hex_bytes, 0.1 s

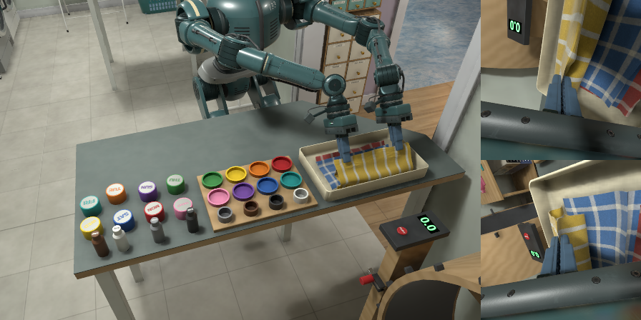R 284 740 820, 17 80 -57, -24 60 76, 2. L 449 743 873, 18 81 -56, -24 59 77, 3. Base. Camera 822, -2 67 74, 100 2 0

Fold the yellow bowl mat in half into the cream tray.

8078448067E67ED7F0FEC80583C7FF7E67FD7FEFE5800800800
